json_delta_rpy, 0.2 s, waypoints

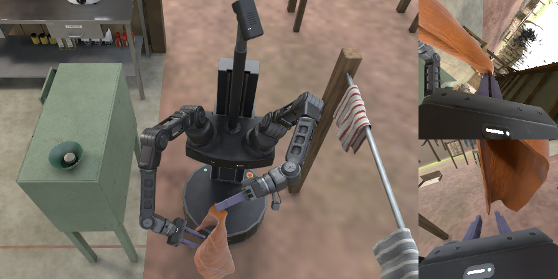R 594 -83 924, 9 88 -47, 99 -10 -1, 36. L 632 -13 1380, 50 -85 -18, 45 7 89, 3. Camera 1128 2 2424, -59 -6 -81, -13 99 1

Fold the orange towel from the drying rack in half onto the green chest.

{"right": {"position": {"x": 4.5, "y": 22.5, "z": -5.9}, "rotation": {"roll": 0.0, "pitch": -0.3, "yaw": 0.6}}, "left": {"position": {"x": -0.1, "y": 0.0, "z": 0.4}, "rotation": {"roll": -0.1, "pitch": -0.1, "yaw": 0.0}, "grip": 0.00}}
